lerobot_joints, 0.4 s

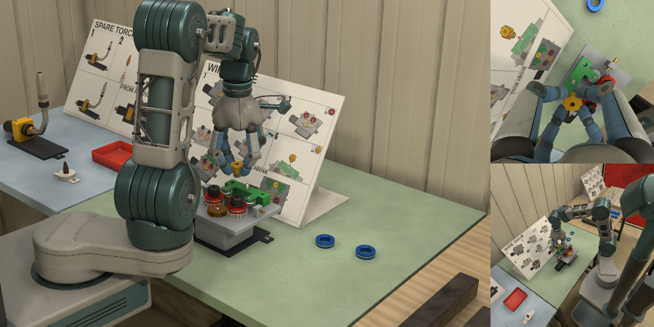R joints 56 -81 8 108 -1 64 -148, 464 9 986, -1 1 -100, -99 11 1, 28, tips 0 -23 156, 23 0 157, 0 24 157, -24 0 157. Torso joints 574. Base. Camera -474 -1022 1631, 62 66 -42, 73 -68 -1
{"j1.pos": 56.0, "j2.pos": -80.7, "j3.pos": 7.9, "j4.pos": 108.0, "j5.pos": -1.0, "j6.pos": 64.3, "j7.pos": -147.9, "grip.pos": 18, "thumb_x.pos": 0.0, "thumb_y.pos": -22.9, "thumb_z.pos": 156.5, "index_x.pos": 23.0, "index_y.pos": 0.0, "index_z.pos": 157.2, "middle_x.pos": 0.0, "middle_y.pos": 24.2, "middle_z.pos": 156.8, "ring_x.pos": -24.0, "ring_y.pos": 0.0, "ring_z.pos": 157.0, "t1.pos": 573.7, "forward.pos": 0.0, "left.pos": 0.0, "turn_left.pos": 0.0}

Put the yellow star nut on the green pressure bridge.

{"j1.pos": 57.4, "j2.pos": -78.9, "j3.pos": 9.7, "j4.pos": 107.9, "j5.pos": -0.6, "j6.pos": 62.4, "j7.pos": -157.9, "grip.pos": 8, "thumb_x.pos": 0.0, "thumb_y.pos": -10.2, "thumb_z.pos": 150.6, "index_x.pos": 0.3, "index_y.pos": 0.0, "index_z.pos": 145.0, "middle_x.pos": 0.0, "middle_y.pos": 2.4, "middle_z.pos": 145.6, "ring_x.pos": -2.0, "ring_y.pos": 0.0, "ring_z.pos": 145.9, "t1.pos": 573.7, "forward.pos": 0.2, "left.pos": 0.0, "turn_left.pos": 0.0}
